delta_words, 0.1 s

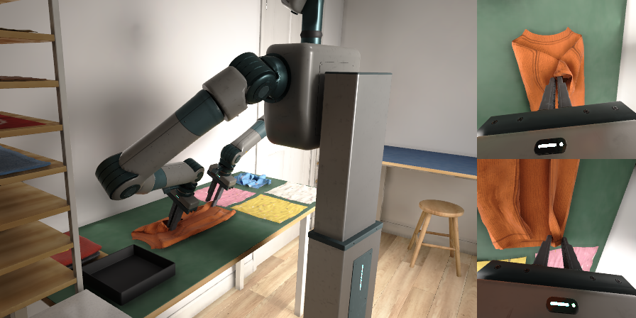R -110 583 1574, -33 91 26, -71 -42 56, 26. L -239 580 1298, -33 91 27, -71 -42 57, 7. Base. Camera 1396, 1 24 97, 100 -2 0

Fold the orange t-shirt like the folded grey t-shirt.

R right 4 up 7 near 3 tipnear 1 tipright 1 L right 6 up 14 near 5 tipnear 1 tipright 1 open 16
